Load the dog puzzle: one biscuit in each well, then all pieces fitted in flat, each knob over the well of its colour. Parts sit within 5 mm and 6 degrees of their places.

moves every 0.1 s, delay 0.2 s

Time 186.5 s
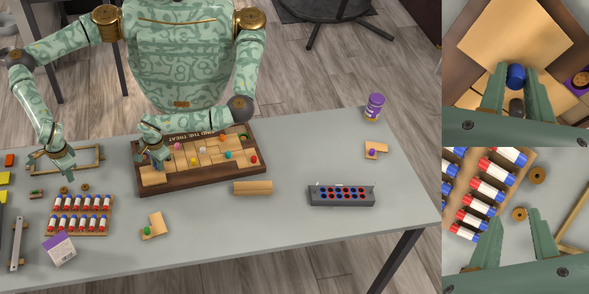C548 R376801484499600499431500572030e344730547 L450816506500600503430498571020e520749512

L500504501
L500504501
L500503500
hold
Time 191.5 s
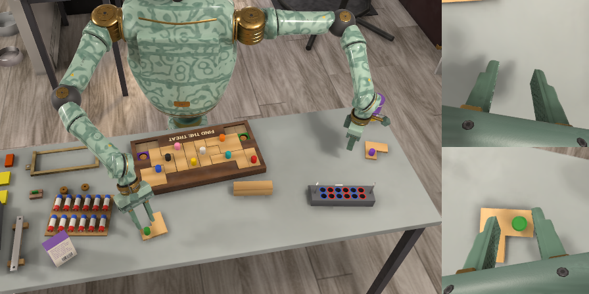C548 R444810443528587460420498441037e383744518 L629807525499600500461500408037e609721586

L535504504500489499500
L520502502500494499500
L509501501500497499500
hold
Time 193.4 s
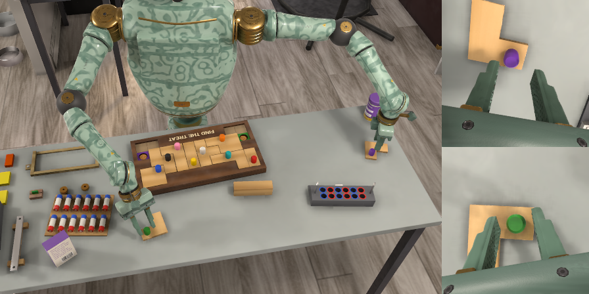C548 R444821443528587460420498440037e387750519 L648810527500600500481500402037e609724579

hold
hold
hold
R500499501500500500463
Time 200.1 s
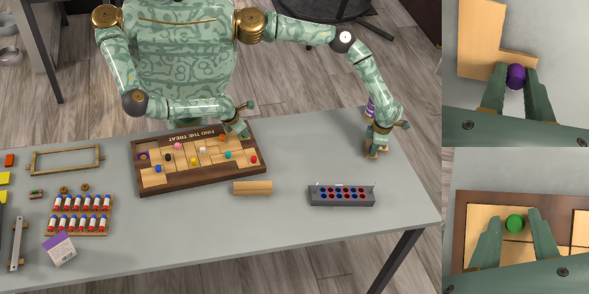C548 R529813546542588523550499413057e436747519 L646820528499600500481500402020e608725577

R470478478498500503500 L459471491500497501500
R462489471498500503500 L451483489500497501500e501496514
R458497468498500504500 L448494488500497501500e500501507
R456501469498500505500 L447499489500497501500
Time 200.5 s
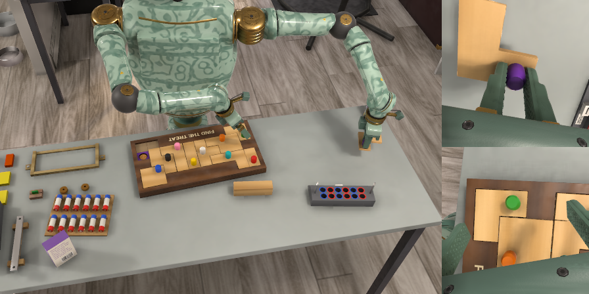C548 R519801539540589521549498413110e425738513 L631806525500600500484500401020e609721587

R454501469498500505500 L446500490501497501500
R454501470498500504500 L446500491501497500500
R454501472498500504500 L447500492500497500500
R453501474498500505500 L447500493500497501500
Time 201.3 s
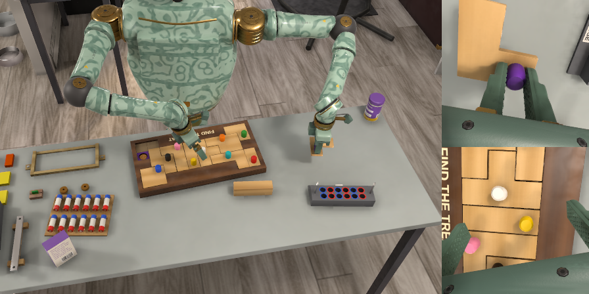C548 R478801513528595515550499413110e392727512 L585806518500600500493500400020e609723578

R451500478498500504500 L447500496500497501500
R451500479498500505500 L448500496500497501500e492510466
R451500480498500505500 L447500497501497500500e489509460
R450500482498500505500 L447499498501497500500
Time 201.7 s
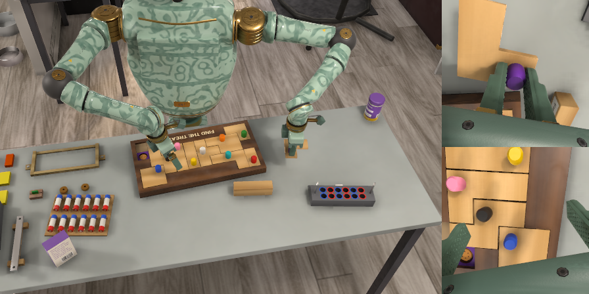C548 R457801503522597511550499413110e378723517 L562806516500600500498500400020e606728565

R449500483497500505500 L447499499500497500500
R449500483497500504500 L447500500500496500500
R449500485498500504500 L447500500500496500500
R448499486498500505500 L447499500500497501500
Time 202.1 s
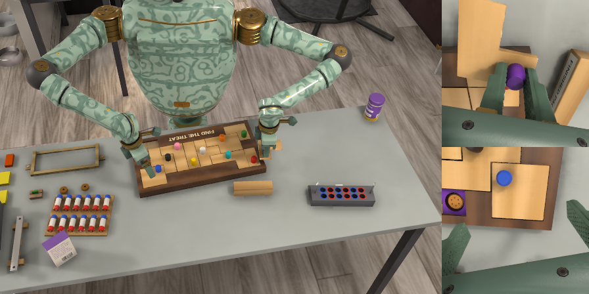C548 R434801495516598508550499413110e365719524 L539806515500600501502501400020e598733546

R447500486497501505500 L447499501500497501500
R447500487497501505500 L447500502500497500500
R447500489498500505500 L447500503500497500500
R447499490498500504500 L447500504500497500500
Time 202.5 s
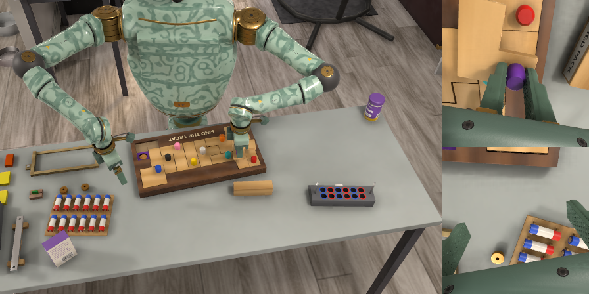C548 R411801489510599504549499413110e355717532 L516806515500600501507501400020e582737527

R448499491498500504500e486494516 L448499504500497500500
R451500493498500504500 L447499505500497501500
R457499494498500504500 L447499506500497501500
R471499497498500503500 L448500506500497501500
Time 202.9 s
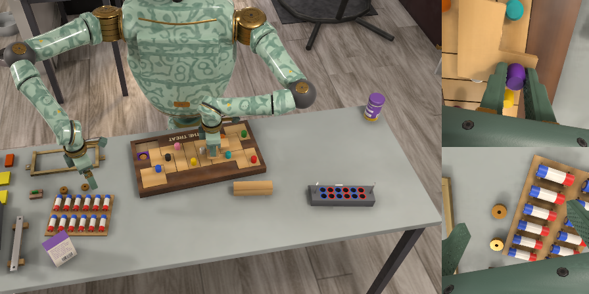C548 R388801485504600501550499413110e349715539 L492806517501600501512501401020e560739514

R485499499 L448500507499497501500
R495500500 L448500508499497501500
R499500500500500501500 L448499508500497501500
L447500508500497501500
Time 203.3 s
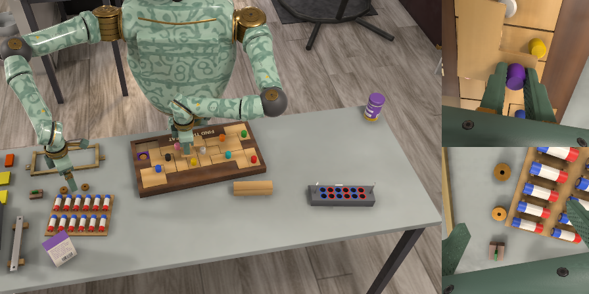C548 R377801484501600499550499413110e346715542 L469806520501600501517501401020e536739508

L448502509500497500500e448506506
L450503510500497500500
L455504509500498501500
L468504506
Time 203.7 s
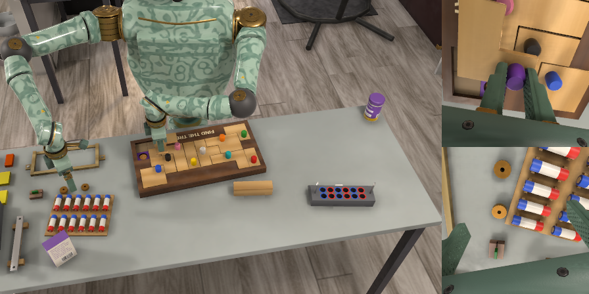C548 R377801483500600499550499413110e347715542 L446807524502600502521501402020e513741511

L481503504499499501500
L492502501
hold
hold
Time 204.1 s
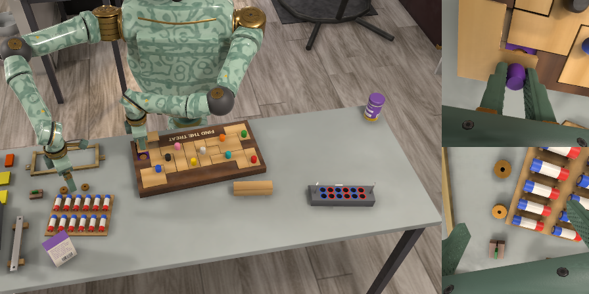C548 R377801483500600499550499413110e347715542 L434808527501600501523501403020e503742514

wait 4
L501499500
hold
L501500500
hold
hold
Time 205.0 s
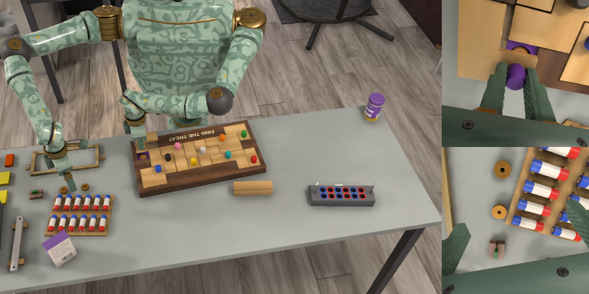C548 R377801484500600499550499413110e347715542 L434809526501600501523501403020e503742514

L500504499
L501509497
L501512497
L501512497
L501510498
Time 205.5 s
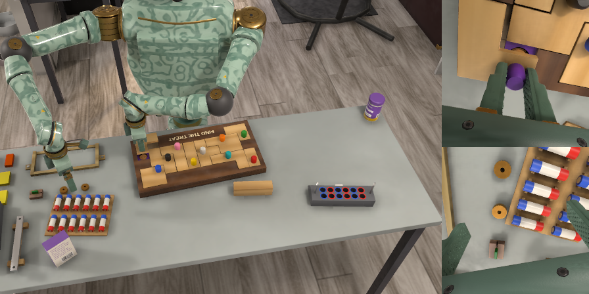C548 R377801484500600499550499413110e347715542 L434811525501600501523501403020e504744515

L500508500
L500507501
L500505500
L500504500
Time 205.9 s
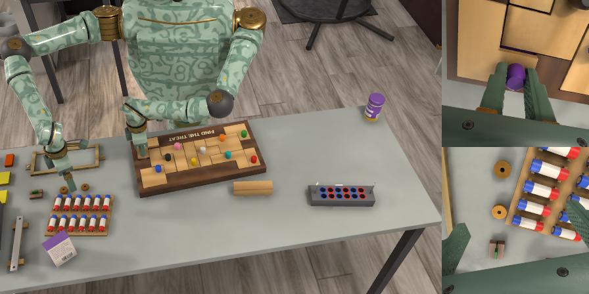C548 R377801484500600499550499413110e347715542 L434816525501600501523501403020e504747516

L501504501
L501503501
hold
L500501500
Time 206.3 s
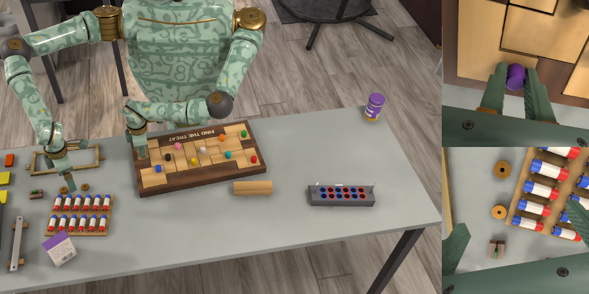C548 R377801483500600499550499413110e347715542 L434818525501600501524501403020e504748516

hold
L500500500500500500500
hold
L500500500500500500510
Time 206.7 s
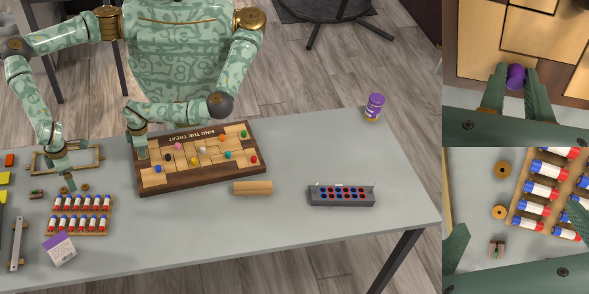C548 R377801484500600499550499413110e347715542 L434818525500600501523501403020e504748516

hold
L501500501
hold
L500499500
L500494500
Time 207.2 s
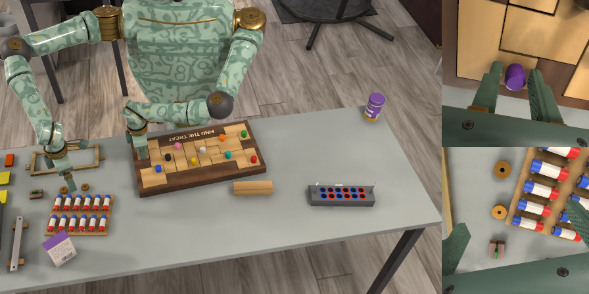C548 R377801484500600499550499413110e347715542 L434819525500600502523501403030e504748516

L501487501
L503473500
L507461499
L517456498
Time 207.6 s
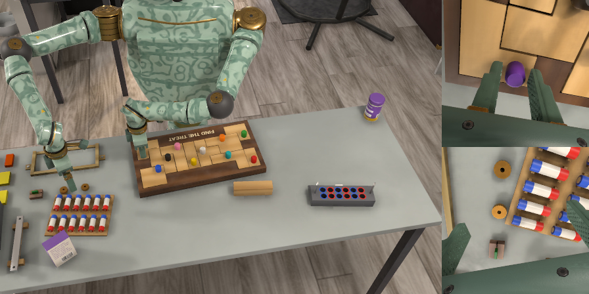C548 R377801483500600499550499413110e347715542 L434814525500600501523501403030e505744514

L526458496501500500540
L531459495501500500540e530474488
L531463495500500499540
L523474496500500499540
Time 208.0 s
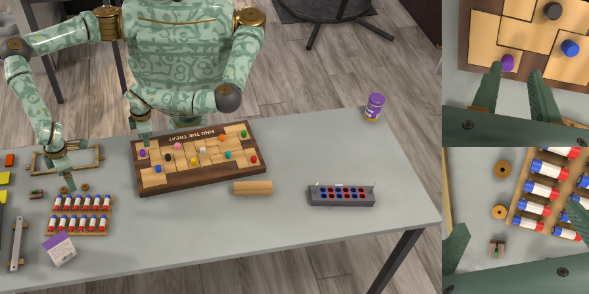C548 R377801484500600499550499413110e347715542 L443796523500600501523501403048e515732508

L513486498501500499538
L506494500
hold
hold
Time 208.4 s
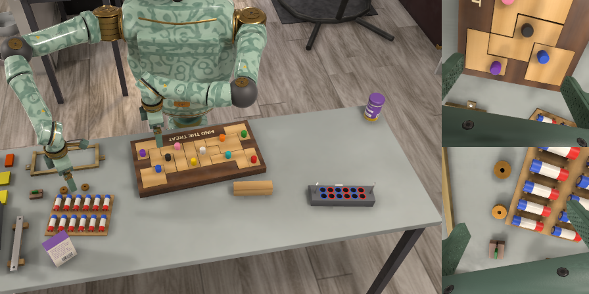C548 R377801484500600499550499413110e347715542 L451786521500600501523501403110e522726507

hold
hold
hold
hold
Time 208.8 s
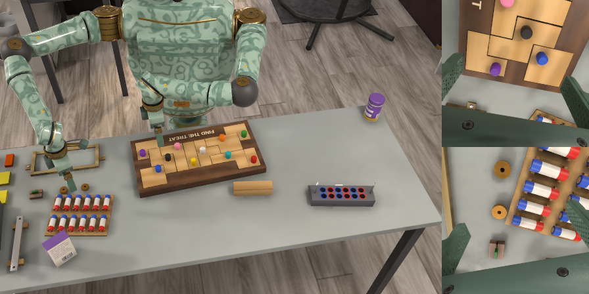C548 R377801484500600499550499413110e347715542 L452786521501600502523502403110e521726507

hold
hold
hold
hold
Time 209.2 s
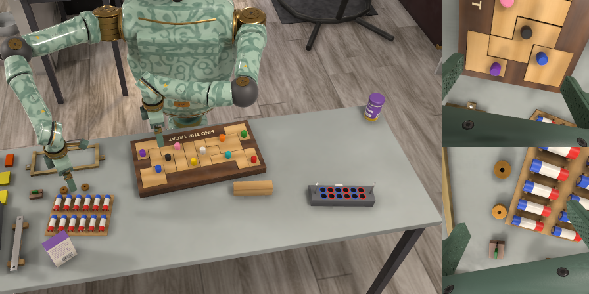C548 R377801484500600499550499413110e347715542 L452786521501600502523502403110e521726507

done
